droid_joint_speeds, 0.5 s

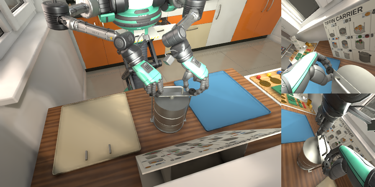R joints 106 49 -104 94 85 -46 17, 594 -149 206, 1 0 -100, 85 53 1, 21, tips 15 27 124, 24 64 126, 7 63 126, -10 40 65, -21 39 59. L joints 94 -3 -88 48 50 -92 93, 649 1 206, 0 0 -100, -73 -68 0, 21, tips 15 -29 124, 24 -63 126, 7 -65 125, -10 -40 65, -21 -39 58. Torso joints 255. Base. Camera 987 -325 624, -68 22 -70, 35 94 -5

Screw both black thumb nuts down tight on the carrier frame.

[0.00, 0.00, 0.00, 0.00, 0.00, 0.00, 0.00, 0.94, 0.001, 0.000, 0.001, -0.002, -0.005, -0.003, -0.002, -0.006, -0.002, 0.000, 0.001, -0.008, 0.001, 0.002, -0.005, -0.06, 0.66, 0.09, 0.73, 0.29, 0.91, -1.55, 0.94, 0.000, 0.001, 0.001, 0.000, 0.003, -0.001, 0.000, 0.000, 0.000, -0.001, -0.001, -0.006, -0.001, -0.002, -0.005, -0.002, 0.000, 0.000, 0.000]
